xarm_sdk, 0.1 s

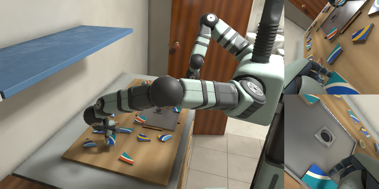R 390 -71 40, -20 -2 -98, 98 6 -21, 25, tips 12 14 104, 12 66 105, 6 37 53, -9 36 47. L 531 352 58, 0 -1 -100, -28 96 -1, 39, tips 12 -4 105, 12 -76 105, 5 -37 54, -9 -35 49. Base. Camera 67 920 639, 43 -78 -46, -88 -48 0
right.set_servo_cartesian([390.1, -71.3, 39.7, -168.1, 0.5, 93.5])
right.set_gripper_position(268)
right.move_thumb(11.9, 13.9, 104.4)
right.move_index(12.1, 66.4, 104.8)
right.move_middle(5.7, 37.4, 52.8)
right.move_ring(-9.0, 36.0, 47.2)
left.set_servo_cartesian([531.3, 351.8, 58.1, -179.3, -0.1, -163.9])
left.set_gripper_position(416)
left.move_thumb(12.2, -4.2, 104.6)
left.move_index(12.2, -75.8, 105.5)
left.move_middle(5.1, -36.6, 54.2)
left.move_ring(-8.6, -34.7, 48.8)
base.move(0.0, 0.0, 0.0)

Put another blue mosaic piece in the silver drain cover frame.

right.set_servo_cartesian([390.8, -71.4, 49.3, -168.1, 0.6, 93.5])
right.set_gripper_position(266)
right.move_thumb(12.0, 13.6, 104.5)
right.move_index(12.1, 65.4, 104.8)
right.move_middle(5.7, 37.5, 57.8)
right.move_ring(-9.0, 35.0, 51.2)
left.set_servo_cartesian([532.4, 298.4, 73.1, -178.4, -0.7, -154.9])
left.set_gripper_position(261)
left.move_thumb(12.7, -18.6, 104.7)
left.move_index(13.0, -61.6, 105.6)
left.move_middle(5.1, -37.6, 52.8)
left.move_ring(-8.6, -35.6, 47.0)
base.move(0.0, -0.2, 0.0)
